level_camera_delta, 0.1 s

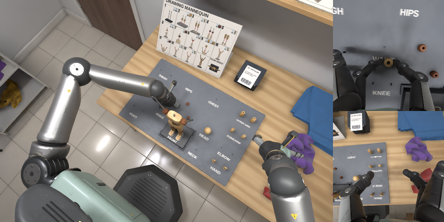R 319 784 128, 28 86 43, 82 2 -57, 67, tips 0 -43 145, 23 103 129, 0 42 147, -23 102 130. L -60 1018 400, 15 97 21, 83 0 -56, 22, tips 0 21 145, 23 -102 130, 0 -18 146, -23 -103 129. Base. Camera 1049, -8 94 32, 100 9 0

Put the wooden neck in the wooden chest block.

R500500500500500500501t500500500i500500500m500500500r500501499 L500500500500500500493t500497500i500498499m500505500r500500500 B500500500
